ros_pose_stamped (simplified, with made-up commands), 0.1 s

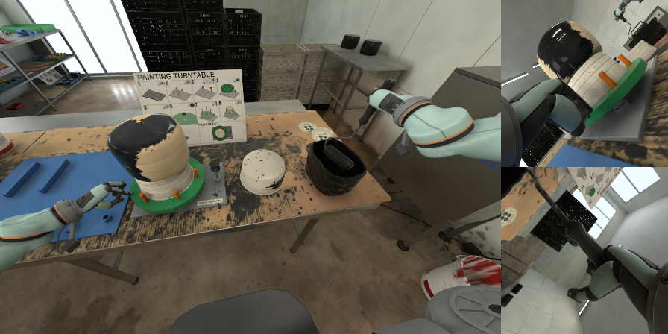R 518 -458 1173, 74 -67 -9, 68 72 14, 9, tips 13 12 105, 16 34 55, 5 33 54. L 493 286 919, 46 -54 -71, -45 54 -71, 0, tips 18 -37 67, 15 -39 104, 5 -36 62. Base. Head -11 40. Camera 140 -17 1363, 66 -14 -74, -19 -98 2
right_pose: {position: {x: 0.5177, y: -0.4584, z: 1.1729}, orientation: {x: 0.314, y: 0.667, z: -0.199, w: 0.645}}
right_gripper: {position: 0.0093}
right_thumb: {thumb_x: 0.0125, thumb_y: 0.0119, thumb_z: 0.1046}
right_index: {index_x: 0.0163, index_y: 0.0344, index_z: 0.0553}
right_middle: {middle_x: 0.0048, middle_y: 0.0333, middle_z: 0.0545}
left_pose: {position: {x: 0.4931, y: 0.2855, z: 0.9188}, orientation: {x: -0.316, y: 0.868, z: -0.361, w: 0.131}}
left_gripper: {position: 0.0000}
left_thumb: {thumb_x: 0.0178, thumb_y: -0.0369, thumb_z: 0.0675}
left_index: {index_x: 0.0146, index_y: -0.0394, index_z: 0.1043}
left_middle: {middle_x: 0.0052, middle_y: -0.0361, middle_z: 0.0625}
base: {forward: 0.0000, left: 0.0000, turn_left: 0.000}
head: {pan: -0.190, tilt: 0.700}

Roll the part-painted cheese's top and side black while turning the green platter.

right_pose: {position: {x: 0.5188, y: -0.4582, z: 1.1726}, orientation: {x: 0.314, y: 0.668, z: -0.199, w: 0.644}}
right_gripper: {position: 0.0122}
right_thumb: {thumb_x: 0.0126, thumb_y: 0.0121, thumb_z: 0.1046}
right_index: {index_x: 0.0167, index_y: 0.0376, index_z: 0.0530}
right_middle: {middle_x: 0.0056, middle_y: 0.0364, middle_z: 0.0526}
left_pose: {position: {x: 0.4944, y: 0.2852, z: 0.9135}, orientation: {x: -0.318, y: 0.868, z: -0.359, w: 0.131}}
left_thumb: {thumb_x: 0.0184, thumb_y: -0.0372, thumb_z: 0.0683}
left_index: {index_x: 0.0141, index_y: -0.0395, index_z: 0.1042}
left_middle: {middle_x: 0.0052, middle_y: -0.0361, middle_z: 0.0624}
base: {forward: 0.0000, left: -0.0002, turn_left: 0.000}
